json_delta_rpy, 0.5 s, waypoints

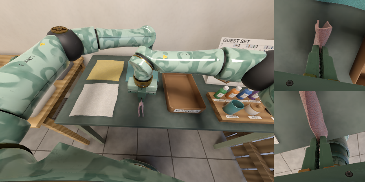R 399 62 964, -1 0 -100, 15 -99 0, 4. L 572 87 964, 1 0 -100, 15 -99 0, 4. Base. Head 14 52. Camera 144 19 1355, 60 15 -78, 25 -97 0

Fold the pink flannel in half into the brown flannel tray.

{"right": {"position": {"x": 0.1, "y": -0.2, "z": 14.1}, "rotation": {"roll": -0.1, "pitch": 0.1, "yaw": 0.0}, "grip": 0.01}, "left": {"position": {"x": 0.3, "y": -0.3, "z": 14.2}, "rotation": {"roll": 0.0, "pitch": 0.2, "yaw": 0.0}, "grip": 0.02}}
